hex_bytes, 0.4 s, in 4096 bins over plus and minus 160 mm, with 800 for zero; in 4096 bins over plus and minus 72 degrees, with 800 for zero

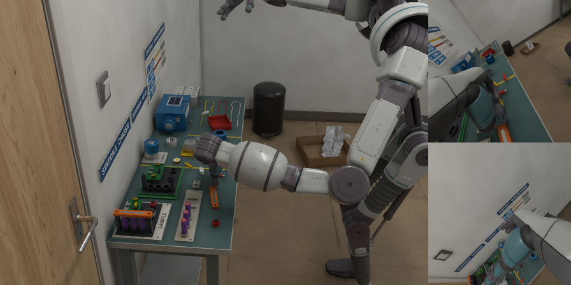R 70 434 1591, -53 51 -67, -62 30 72, 119, tips 21 -14 152, 30 130 154, 6 130 155. L -2 987 1351, 1 100 7, -1 7 -100, 3, tips 24 -41 133, 27 -73 136, 9 -55 85. Base. Camera 1807, 0 52 85, 100 1 0

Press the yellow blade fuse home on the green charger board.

8008008008008008000008008008008008008008008008008037FC8897F27FF800FFF800800800800800800800800800800800800
